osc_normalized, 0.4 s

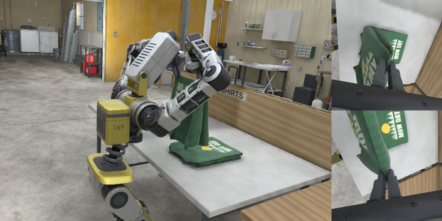R 329 -104 1232, 34 2 -94, 94 2 34, 7. L 319 110 1232, 35 2 -94, 94 1 35, 7. Base. Camera -463 -1200 1465, 47 84 -27, 88 -46 8

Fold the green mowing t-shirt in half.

[-0.150, -0.009, -0.065, 0.001, 0.040, 0.001, 0.92, -0.148, -0.011, -0.069, -0.011, 0.044, 0.011, 0.89, 0.000, 0.000, 0.000]
